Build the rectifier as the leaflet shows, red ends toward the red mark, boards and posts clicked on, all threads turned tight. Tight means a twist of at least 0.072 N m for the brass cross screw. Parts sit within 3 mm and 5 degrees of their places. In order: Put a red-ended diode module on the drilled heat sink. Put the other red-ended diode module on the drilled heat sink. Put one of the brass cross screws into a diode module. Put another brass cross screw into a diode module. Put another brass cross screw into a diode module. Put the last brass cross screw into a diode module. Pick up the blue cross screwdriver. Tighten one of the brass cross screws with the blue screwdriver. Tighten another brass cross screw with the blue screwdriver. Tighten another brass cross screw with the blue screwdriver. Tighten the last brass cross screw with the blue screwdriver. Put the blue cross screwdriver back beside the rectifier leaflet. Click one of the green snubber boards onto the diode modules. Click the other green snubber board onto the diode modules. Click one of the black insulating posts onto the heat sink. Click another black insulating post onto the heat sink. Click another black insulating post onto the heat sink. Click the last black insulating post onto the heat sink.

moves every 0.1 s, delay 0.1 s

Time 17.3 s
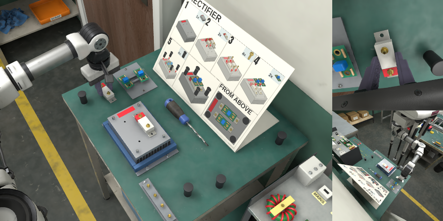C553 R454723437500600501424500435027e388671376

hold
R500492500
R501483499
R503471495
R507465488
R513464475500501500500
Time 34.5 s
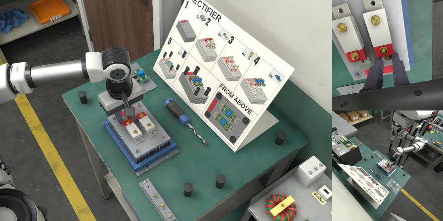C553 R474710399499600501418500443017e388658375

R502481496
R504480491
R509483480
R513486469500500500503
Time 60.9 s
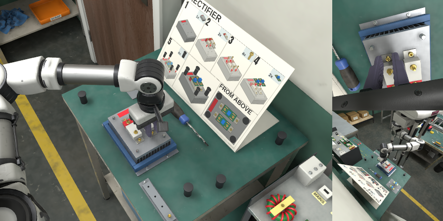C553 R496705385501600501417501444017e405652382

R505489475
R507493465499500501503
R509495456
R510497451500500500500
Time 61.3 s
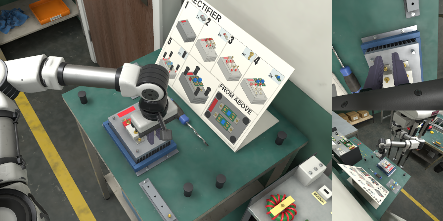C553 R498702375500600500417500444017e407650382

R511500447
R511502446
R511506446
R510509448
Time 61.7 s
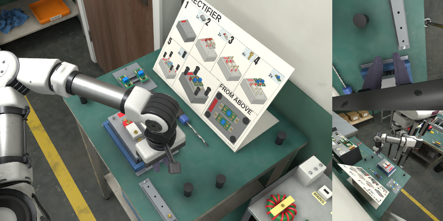C553 R502702353500600501417501444020e416646383

R510514451
R508519458
R506523469
R504523480
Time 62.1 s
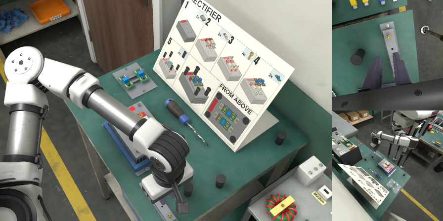C553 R506710333500600501417500444020e432644384

R502519491
R500513497
R500507500
hold
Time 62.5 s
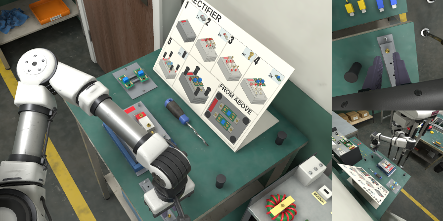C553 R507716331500600500417500444020e435646385

hold
hold
R500507500
R500513500
R500516500
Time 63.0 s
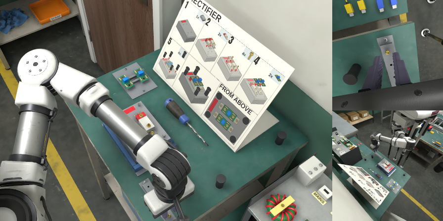C553 R507718331500600500417500444020e435646385

R500513500
R500507500
hold
R500500500
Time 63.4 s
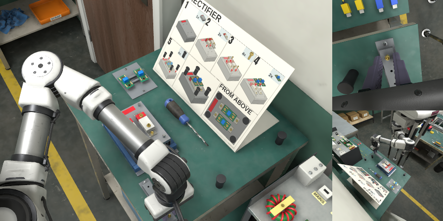C553 R507722331500600500417500444020e436648386

R500500500500500500480
hold
hold
hold
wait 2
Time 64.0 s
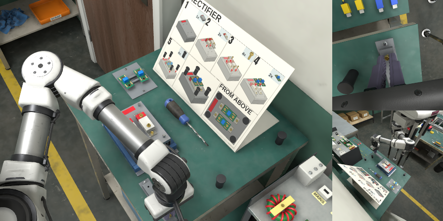C553 R507722331500600500417500444008e436649386

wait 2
R500493500
R500484501
R499473504
R497466508
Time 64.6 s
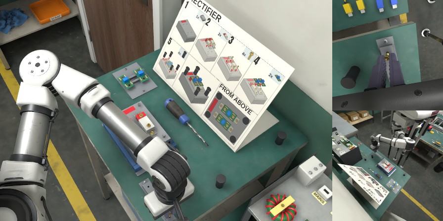C553 R507716332500600500417500444008e434646385

R494461519
R491461530
R488467540
R485474546
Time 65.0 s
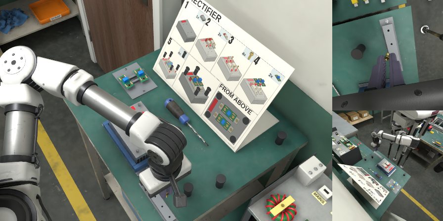C553 R504702340501600500417500444008e426643383

R484480550
R484485552
R483490553
R483494554
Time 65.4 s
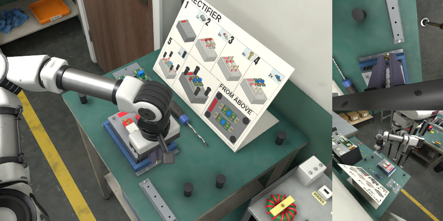C553 R497695360500600500417500444008e411644381

R483497554
R483500554
R483504554
R483508553
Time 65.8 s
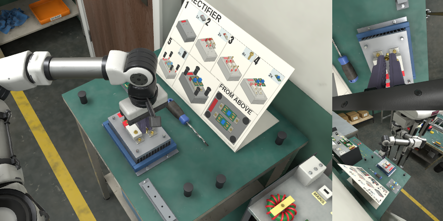C553 R490694382500600500417500444008e402649380

R484512550
R486515544
R490518533
R494520521
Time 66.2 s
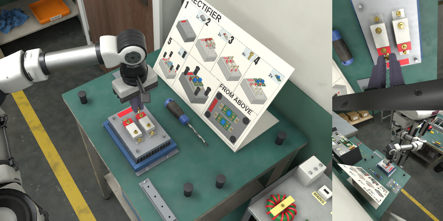C553 R484698401500600500417500444008e398654379

R497519510
R499515503
R500509500
hold
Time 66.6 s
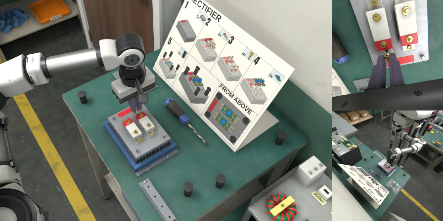C553 R483705405500600500417500444008e397658380

hold
hold
R501501500
R502504500
R502505500500499500500
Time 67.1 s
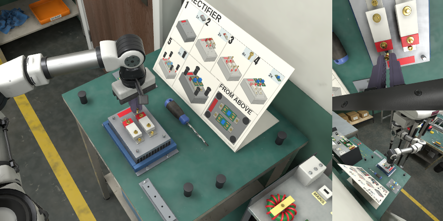C553 R483706405500600501417500444008e397658380

R501504500
R500503500
R500503500
R500503500
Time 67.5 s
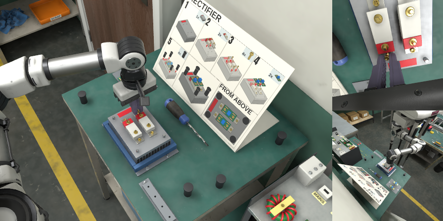C553 R483708405500600501418500443008e397659380

hold
R499500499
R498500499
hold
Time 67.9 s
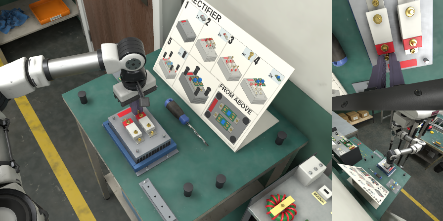C553 R483708405500600501418500443008e397659380

hold
R500501500
R500503500
R500504500
R500505500
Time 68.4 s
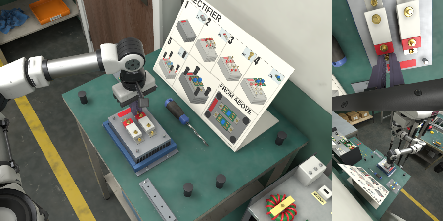C553 R483709405500600501418500443008e397659380

R500506500
R500506500
R500500500
hold
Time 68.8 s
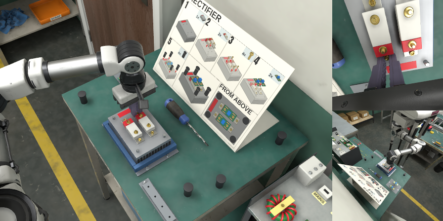C553 R483710405500600501418501443008e396660380

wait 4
R501500500500500500510
R501500500500500500509
hold
hold
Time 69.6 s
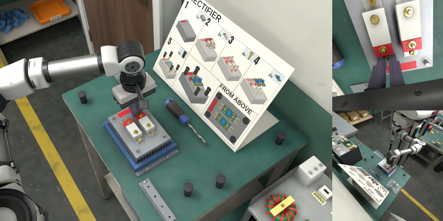C553 R483710405500600501418500443008e396660380

hold
hold
hold
R500496501
R500488501
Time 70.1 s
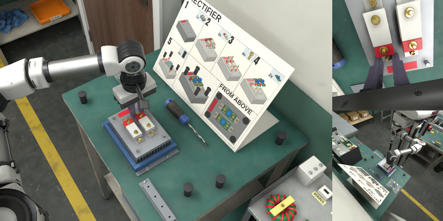C553 R483710405500600501418500443017e397660380

R501483503498500499500
R504484507496500496500
R509489514491500491500
R514494522486500486524
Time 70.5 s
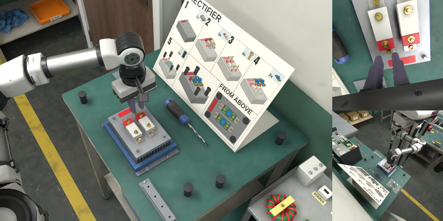C553 R484704407504600497418501443017e398660380

R520499530480500481500
R526504536476500477500
R530509534475500476500
R531513529477500477500
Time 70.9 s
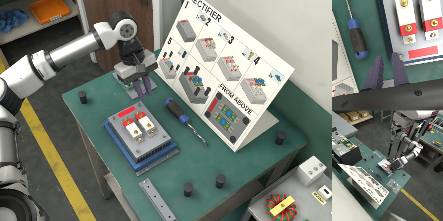C553 R491703417526593473419506442019e403669383

R529517517482500482500
R525520506488500488500
R519519497494500493500
R513515494
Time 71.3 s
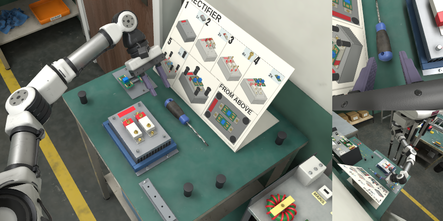C553 R502710425547573451421511440041e417682387

R507509494
hold
hold
hold
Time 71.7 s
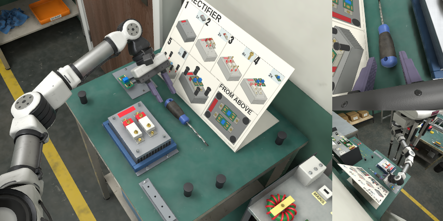C553 R506714423550571449421512440041e417686386

R503506498500499500500
R506512495
R509518491
R511518489
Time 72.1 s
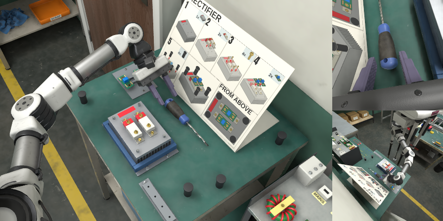C553 R508718421550571450421512439041e417688386

R510516489
R508511492
R504506496
hold
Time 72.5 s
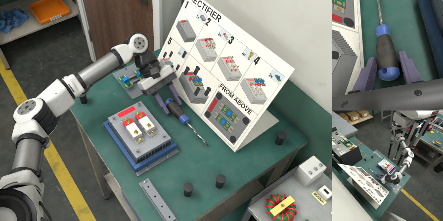C553 R511723418550571450422512439041e417691385

hold
R500500500500500500497
hold
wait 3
R500500500500500500497
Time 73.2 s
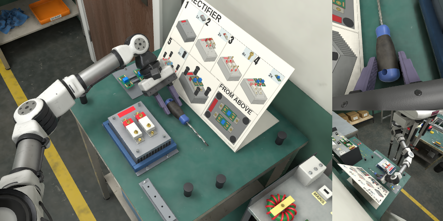C553 R511723418550571450422512439038e418691385

hold
R500500500500500500497
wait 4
R500493500
R499485501501500501500
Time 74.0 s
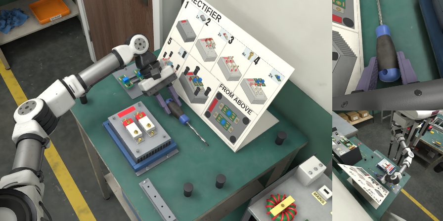C553 R511723418550571450422512439034e417691385

R498475505505501504500
R496469509510503508500
R496460514516505512500
R496454516522507516500
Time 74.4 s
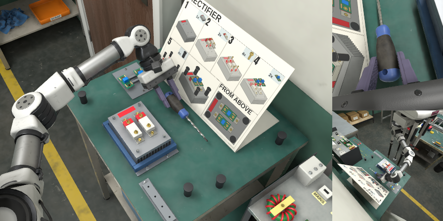C553 R510714420545576454420512441034e418684387

R497449514527508518500
R498449510530508519500
R499453504532508519500
R501458498533509518500
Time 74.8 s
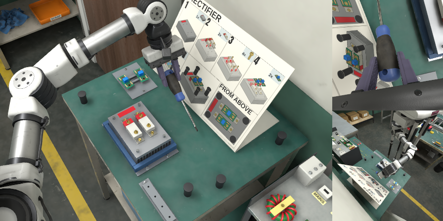C553 R509695425521596481412510454034e424661387

R501464492534509517500
R500469488534509515500
R499478483534509514500
R497485480534509513500e496473488
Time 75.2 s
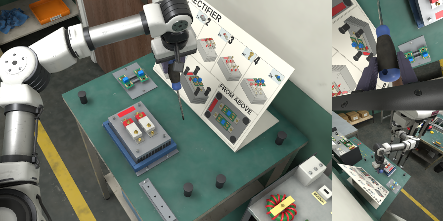C553 R509680423497596527405506469034e426641383

R496493478532508511500e496489495
R494500479528507508500e497504502
R494505482523506506500e498506503
R494509485519505505500
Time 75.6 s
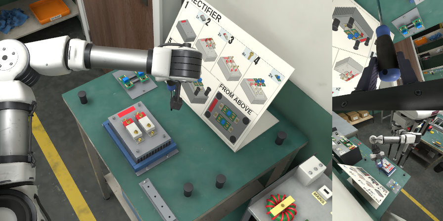C553 R508676414489573567402502482034e424635380

R496511491512502503500
R498512496
R499508499500500500500
hold
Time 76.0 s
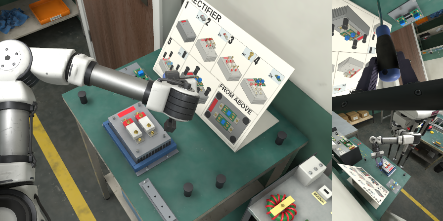C553 R506681410489559580401501486034e425636381

R500500500
hold
hold
hold
hold
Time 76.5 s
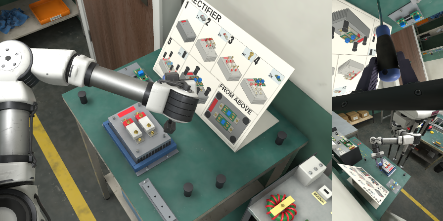C553 R506682410489559580401500486034e424636381

R500502500
R500504500501500500500
R500506500
R500506500
R500507500
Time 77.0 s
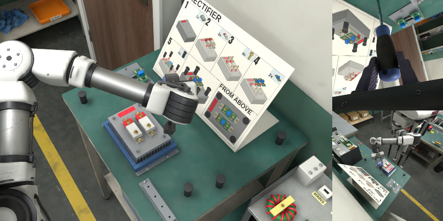C553 R506683410489559580401501486034e425636381

R500506499
R500506499
R500500500
hold
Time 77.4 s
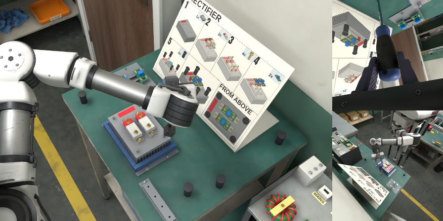C553 R506685410489558581401501486034e425637381

hold
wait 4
R500502500
R500503500498500500500
R500504500491500499500
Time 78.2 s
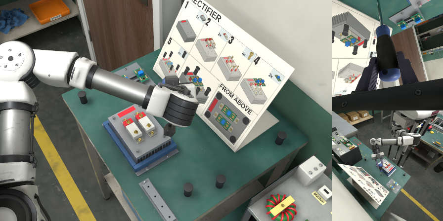C553 R506685410489559580401501486034e425637381

R500504501485500498500
R500505501482500498500
R500505501482500498500
R500505500481500497500
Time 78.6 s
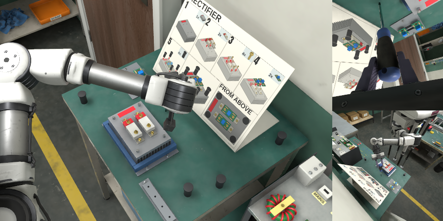C553 R506685410491570570401500486034e423639382

R500506500481499497500
R500506500481500497500
R500506500481500498500
R500505501481500497500
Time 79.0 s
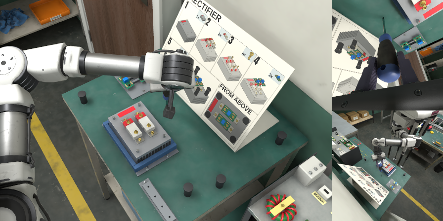C553 R506686410494587549401500486034e420644383

R500506501481500497500
R500506501481500497500
R500506500483500498500
hold
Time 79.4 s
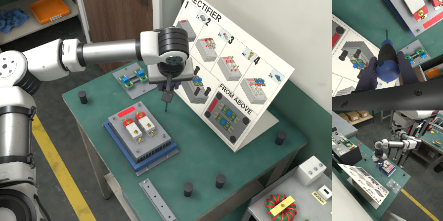C553 R506686409496596529401500486034e420647384

hold
R500498501499499500490e500493498
R500488501499499500490e500481494
R500474501499496500490e503474492
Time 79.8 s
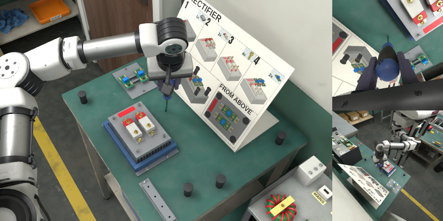C553 R506686409497598521401500486034e421648384

R501462499499490500500
R502458497499474499500
R503459495498458499500
R502466495498448499500
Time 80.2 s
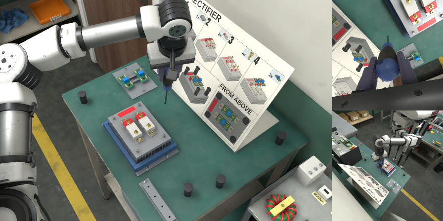C553 R507671409493598517407500462033e426635380

R500474495498444499500
R497482495498443498500e512491496
R494486494499442498500e505498499
R492490493500442498500e498504502
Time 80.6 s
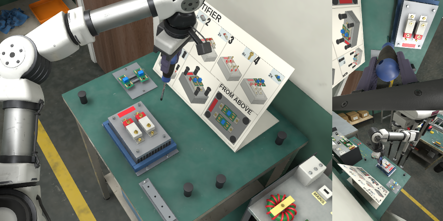C553 R507662407487599507451499413033e431630378

R491492491500442497500e491504502
R489494490501443497500e485505502
R488495488501443497500e481506502
R488497485502442498500e478506501
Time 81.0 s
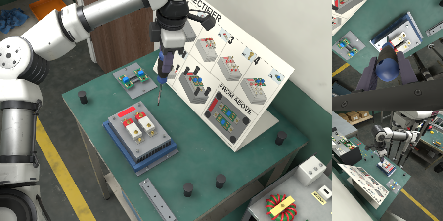C553 R503658403490599496529499404033e428631379

R489499483502442498500e478507501
R490500481503442499500e478505499
R491501481503442500500e480506499
R493503480503443500500e484504499
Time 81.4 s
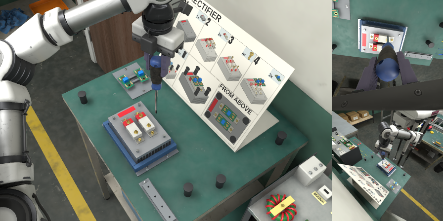C553 R498658397498600494589499454033e419634379

R495505480503444500500e485502498
R497506482503449501500e489499497
R499508485502456501500e494499498
R499512489501467501500e496505501
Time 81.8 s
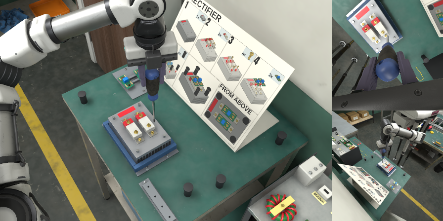C553 R496659389501600498596500529033e413635378

R500515492501476501500e496505501
R500516496500487501500
R500514498
R500509500
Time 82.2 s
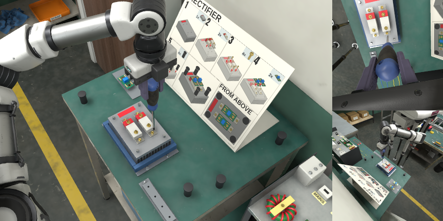C553 R496665386500600500579500561033e411636378

hold
hold
hold
R498500502501500500500
R496500503502500500500
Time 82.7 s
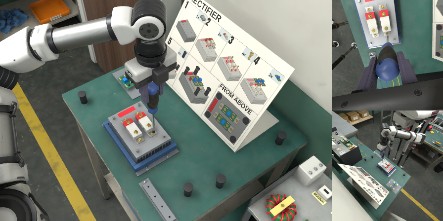C553 R496667386500600499579501561033e411637379

R496501503
R498503501
hold
hold
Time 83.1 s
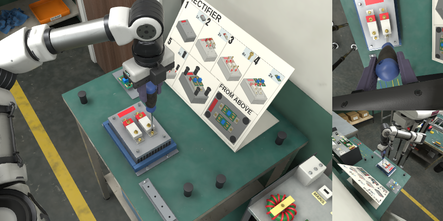C553 R495668387500600501579499561033e410637378

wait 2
R500501500
R501502500500501500500
R500502500
R500503500
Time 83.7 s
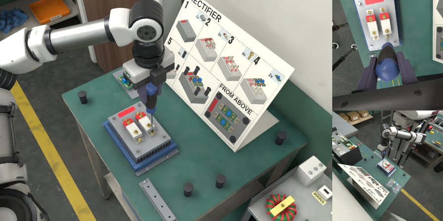C553 R495669386500600501580500560033e410638379

R500499500
hold
hold
R500500500
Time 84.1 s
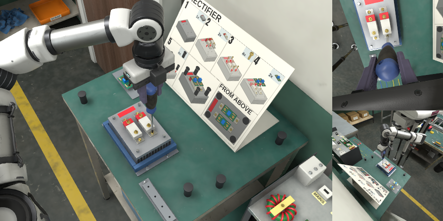C553 R495668386500600501580500560033e410638378

hold
hold
R500501500500524500500
R501502501499548500500e502506503
R501502501499561500500e502502501
